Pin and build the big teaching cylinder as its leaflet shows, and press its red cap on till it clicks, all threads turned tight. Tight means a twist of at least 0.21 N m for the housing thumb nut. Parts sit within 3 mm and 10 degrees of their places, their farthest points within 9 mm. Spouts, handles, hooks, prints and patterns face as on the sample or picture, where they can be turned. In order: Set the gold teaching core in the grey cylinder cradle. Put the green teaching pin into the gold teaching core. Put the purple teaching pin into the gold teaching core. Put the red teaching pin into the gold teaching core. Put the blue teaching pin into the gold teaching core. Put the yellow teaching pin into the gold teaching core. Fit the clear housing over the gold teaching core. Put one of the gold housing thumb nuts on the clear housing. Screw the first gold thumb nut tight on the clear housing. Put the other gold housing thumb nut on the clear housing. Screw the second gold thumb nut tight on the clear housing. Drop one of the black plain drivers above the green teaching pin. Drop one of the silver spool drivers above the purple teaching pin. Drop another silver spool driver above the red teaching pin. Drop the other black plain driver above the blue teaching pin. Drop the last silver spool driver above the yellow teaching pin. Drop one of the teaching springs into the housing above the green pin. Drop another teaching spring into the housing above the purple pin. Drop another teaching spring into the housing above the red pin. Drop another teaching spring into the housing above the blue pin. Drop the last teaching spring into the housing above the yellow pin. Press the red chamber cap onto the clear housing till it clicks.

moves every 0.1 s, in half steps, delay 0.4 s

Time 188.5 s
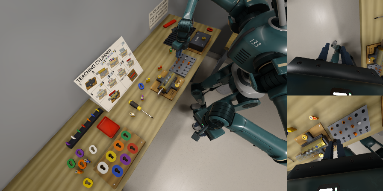C562 R546668411502600501577498564012e578597479 L553655285500600500456500590037e617618251

R473518448
R486524476
R494518496
hold
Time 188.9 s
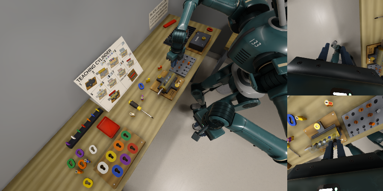C562 R536669392501600502576498565012e569599459 L553655285500600500456500590037e617618251

hold
hold
R500502502
R500506502
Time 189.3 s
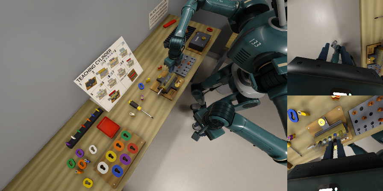C562 R533672387501600502576499565012e566602451 L553655285500600500457500590037e617618251

R500510502
R500510500
R502510500
R502510500
R500512500
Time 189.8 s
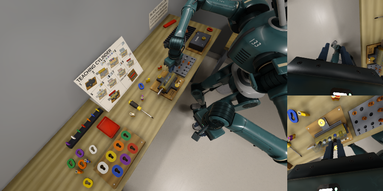C562 R533673387500600502576499565012e566602452 L553655285500600500456500590037e617618251

R500512500
R500510500
R500508502
R500506502500500500510
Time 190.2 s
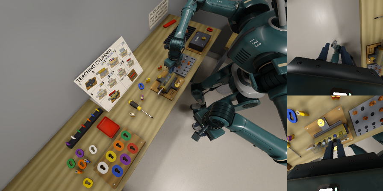C562 R533675387500600501576499565012e566603452 L553655285500600500456500590037e617618251

R500504502500500500509
hold
hold
hold
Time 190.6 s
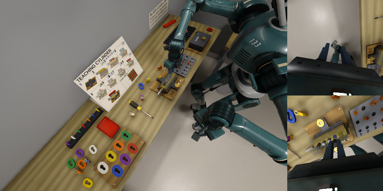C562 R533677387500600501576499565012e566604451 L553655285500600500456500590037e617618251

hold
R502488504
R510476514
R529478539
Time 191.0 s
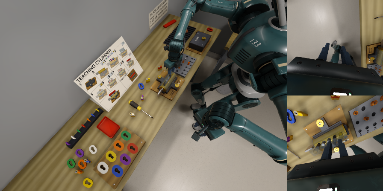C562 R533677387500600502576499565021e566604452 L553655285500600500456500590037e617618251

R549490567e523474574
R560498585
R564500587
R566502589
R564502587500502498500
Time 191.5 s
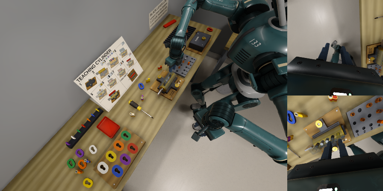C562 R536674391500600502576499565021e567602456 L553655285500600500456500590037e617618251

R564500589
R564500589
R564506587e572504585
R562518583e573510579
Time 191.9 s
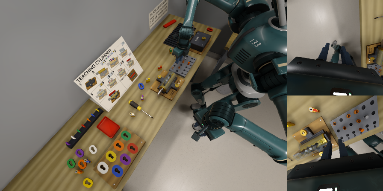C562 R548674406500600501576499565021e575598475 L553655285500600500456500590037e617618251

R547542565500500500500
R529564543
R514580522
R504582506
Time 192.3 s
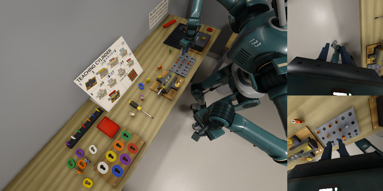C562 R563674427501600501577499564021e589599494 L553655285500600500456500590037e617619251

R500568500
R498544498
R500522500
R500508500
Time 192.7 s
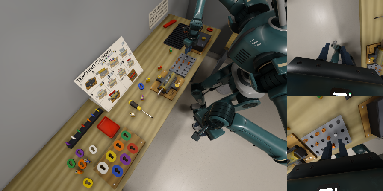C562 R570684437500600500577500564021e596605502 L553655285500600500456500590037e617618251

hold
hold
R500506502
R500514502e498502500
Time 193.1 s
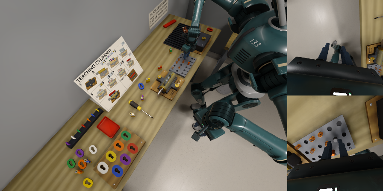C562 R571697437501600501577499564021e593611501 L553655285500600500456500590037e617618251

R500520502e494502496
R500520502
R500516500
R500510500 L500500500
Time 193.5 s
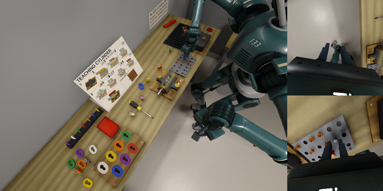C562 R571697437501600501577499564021e593611501 L553655285500600500456500590037e617618251

R500504500
R500502500
R500500500500500500479
hold
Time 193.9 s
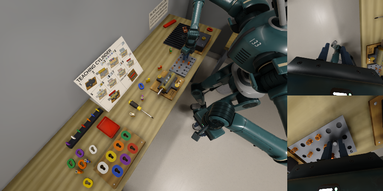C562 R571701437501600501577499564021e592612500 L553655285500600500456500590037e617618251

hold
hold
hold
hold
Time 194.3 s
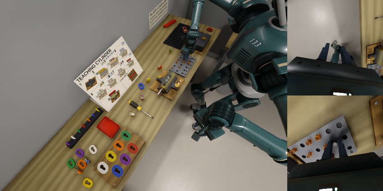C562 R571702437501600501577499564014e591612500 L553655285500600500456500590037e617618251

R500486500
R500468500
R500440500
R500418500
R500398500e528450507
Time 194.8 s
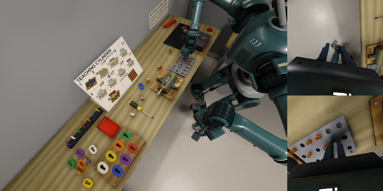C562 R571701437501600501577499564012e591612500 L552655285500600500456500590037e617618251

R498394494
R484402474
R465422451
R447454427
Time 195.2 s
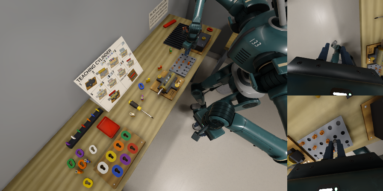C562 R570687437500600500577499564012e595607502 L552655285500600500456500590037e617618251

R436484413
R432498407
R432500407e434492407
R432500407
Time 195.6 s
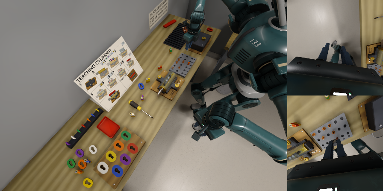C562 R565669430501600501577499564012e595597499 L553655285500600500456500590037e617619251

R432502409
R434504413
R441506421
R461518449
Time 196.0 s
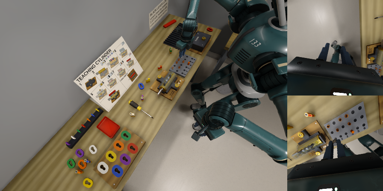C562 R551668411501600501577498564012e579595481 L552655285500600500456500590037e616618251

R480526476
R492520496
R498508500
hold
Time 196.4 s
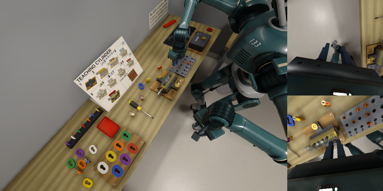C562 R538669394501600501577499564012e570597461 L552655285500600500456500590037e617618251

hold
R500502502
R500506500
R500510500
R500512500
